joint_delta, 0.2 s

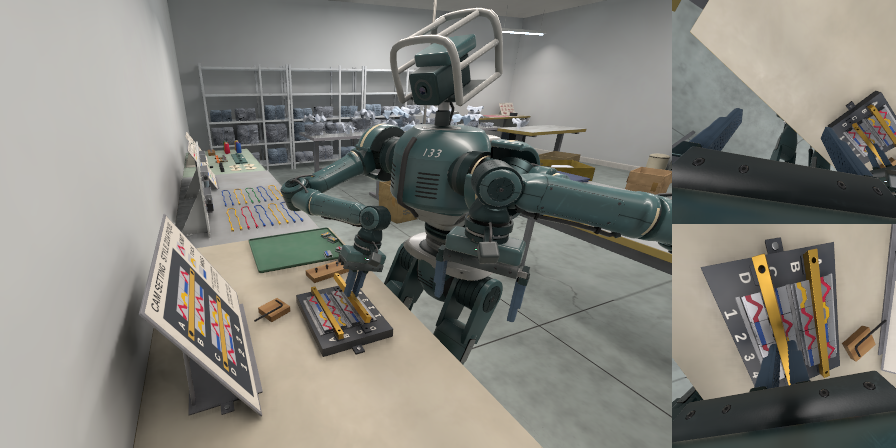R joints 71 9 -95 117 -126 100 27, 327 22 75, 29 -5 -96, 94 -17 29, 13. L joints 136 90 -122 133 -80 100 -113, 297 349 232, 0 0 -100, 39 -92 0, 110. Torso joints 421. Base. Camera 752 634 574, -49 -79 -38, -85 53 0

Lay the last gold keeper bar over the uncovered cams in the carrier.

R492497492493489491501494 L500501500500500500500500 B500500500
